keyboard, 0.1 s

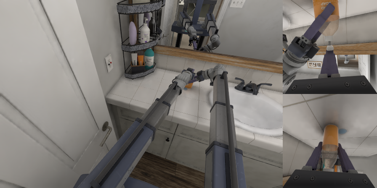R 370 634 792, -57 71 42, -60 0 -80, 44. L 373 525 781, 55 25 80, -82 0 57, 0. Camera 1589, 0 70 71, 100 0 0

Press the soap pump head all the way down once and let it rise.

R> x6 L> r6 i1 l1
